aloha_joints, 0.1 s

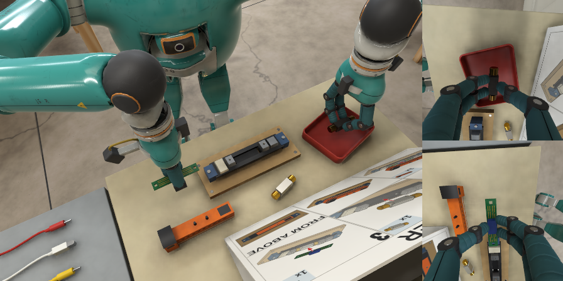R joints 125 44 -70 86 101 -99 -126, 525 -27 944, 0 0 -100, -95 -30 0, 8, tips 0 -13 145, 12 12 146, -12 12 146. L joints 136 97 -99 117 -73 85 64, 449 319 916, 1 0 -100, 95 31 1, 10, tips 0 15 145, 12 -12 146, -12 -12 146. Torso joints 357. Base. Camera 786 51 1423, -55 0 -83, 13 99 -9
[2.377, 1.688, -1.731, 2.040, -1.268, 1.489, 1.112, 0.08, 0.000, 0.015, 0.145, 0.012, -0.012, 0.146, -0.012, -0.012, 0.146, 2.183, 0.770, -1.230, 1.508, 1.759, -1.724, -2.204, 0.06, 0.000, -0.013, 0.145, 0.012, 0.012, 0.146, -0.012, 0.012, 0.146, 0.357, 0.000, 0.000, 0.000]

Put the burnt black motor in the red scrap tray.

[2.343, 1.686, -1.741, 2.054, -1.293, 1.450, 1.118, 0.00, 0.000, -0.006, 0.135, 0.012, 0.003, 0.139, -0.012, 0.003, 0.139, 2.183, 0.770, -1.230, 1.508, 1.759, -1.724, -2.204, 0.00, 0.000, 0.008, 0.134, 0.012, -0.005, 0.138, -0.012, -0.006, 0.138, 0.357, 0.000, 0.000, 0.000]
